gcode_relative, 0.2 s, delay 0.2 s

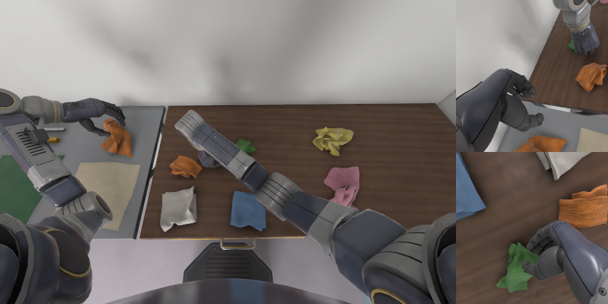R 471 17 852, 33 -71 -62, -27 56 -78, 22, tips 15 28 124, 21 66 125, 4 65 126, -13 66 122, -28 68 110. L 495 372 1002, 15 -19 -97, -61 75 -25, 40, tips 15 -19 125, 21 -74 126, 4 -75 125, -12 -75 122, -28 -77 109. Base. Head 0 57. Camera 103 2 1471, 54 0 -84, 0 -100 0

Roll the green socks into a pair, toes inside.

T1 G91 G1 X-0.2 Y0.2 Z12.2 A5.9 B2.6 C0.7 S22.2
T2 G91 G1 X0.0 Y0.0 Z0.0 A0.0 B0.0 C0.0 S39.3
